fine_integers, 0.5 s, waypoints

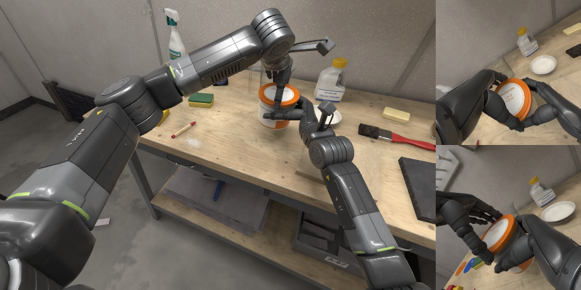R 659 121 1025, 29 94 -17, 96 -28 9, 96, tips 13 -11 123, 20 106 123, 2 103 126, -14 100 122, -28 101 104. L 659 120 1070, 11 -8 -99, -99 -9 -10, 96, tips 16 18 121, 21 -108 123, 4 -110 123, -12 -107 121, -27 -100 105. Camera 93 38 1384, 65 33 -69, 44 -90 -2
65939,12072,102521,-15350,-12463,-13760,9600,1304,-1124,12305,1975,10633,12264,231,10251,12558,-1402,10029,12185,-2784,10098,10407,65948,12007,107043,-23017,21120,-2104,9600,1562,1757,12096,2124,-10805,12318,436,-11030,12347,-1233,-10698,12145,-2721,-9961,10479

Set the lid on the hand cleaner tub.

65902,12030,102760,-15334,-12461,-13780,8543,2004,2576,12705,1976,8933,12664,383,8786,12646,-1257,9453,12283,-2770,10132,10448,66280,12027,106327,-23346,21381,-1600,9600,1593,379,12485,2047,-10390,12425,482,-10815,12375,-1264,-10512,12219,-2768,-10119,10344
